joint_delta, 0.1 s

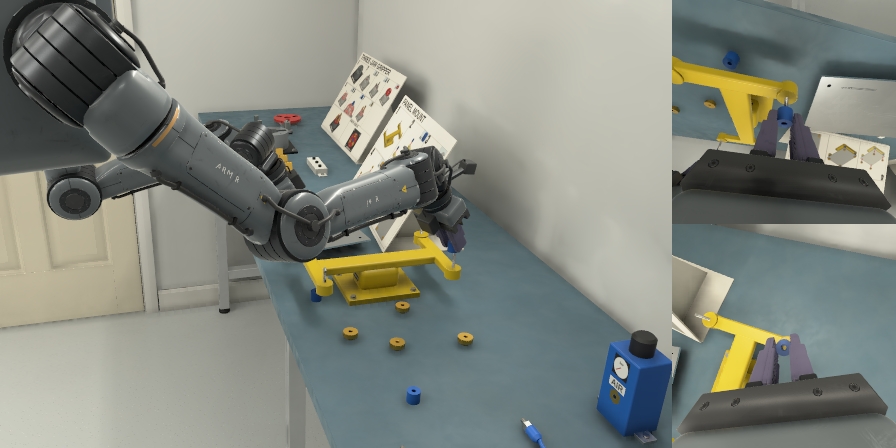R joints 42 0 -27 56 -24 -59 -146, 719 -53 132, 53 15 -84, 27 -96 0, 20. L joints 2 9 -9 110 -42 -77 45, 500 162 118, 49 -8 -87, 18 98 1, 21. Torso joints 570. Base. Camera -70 -1041 708, 43 81 -40, 89 -46 2

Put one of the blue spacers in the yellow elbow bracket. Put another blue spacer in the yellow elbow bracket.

R508497498484503507498480 L499512488495512511504479 B500500500
